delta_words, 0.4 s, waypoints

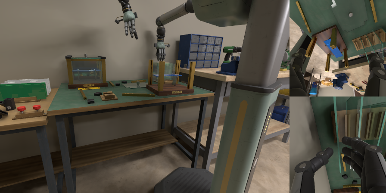R 136 48 1352, 1 100 -1, 41 -1 -91, 17, tips 0 -18 145, 23 17 147, 0 16 146, -23 17 146. L -73 -104 1031, 30 95 -2, 14 -2 99, 126, tips 0 76 145, 23 -102 129, 0 -74 147, -23 -99 132. Base. Camera 1027, 1 29 96, 100 -3 0

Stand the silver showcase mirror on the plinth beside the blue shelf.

R right 2 down 45 away 1 tipaway 0 open 1t500499500i500500501m500500500r500500501 L right 0t500500500i500500500m500500500r500496496 B500500500
